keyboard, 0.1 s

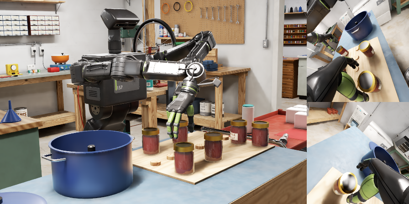R 94 347 1351, 0 100 0, -66 0 -75, 84, tips 15 -3 125, 24 96 126, 6 96 125, -10 41 59, -22 41 54. L 108 347 1720, -1 100 0, 36 0 93, 85, tips 15 4 124, 24 -97 125, 7 -96 125, -10 -40 60, -22 -40 54. Base. Camera 1383, 0 17 98, 100 3 0

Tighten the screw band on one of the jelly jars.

R> r3 little 0 1 1 L> r3 little 0 1 1
